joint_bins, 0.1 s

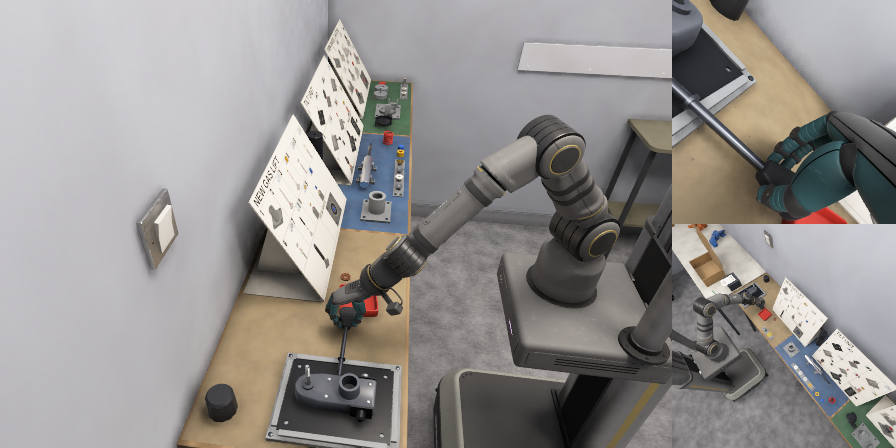R joints -27 29 -4 108 -54 16 75, 529 165 34, 0 0 -100, 100 -2 0, 19, tips 13 22 105, 21 52 105, 6 57 105. Torso joints 450. Base. Camera 463 838 807, 10 -79 -61, -99 -14 1

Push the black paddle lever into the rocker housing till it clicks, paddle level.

127 128 128 127 128 129 128 14 128 128 128 128 128 128 128 128 128 128 128 128 128
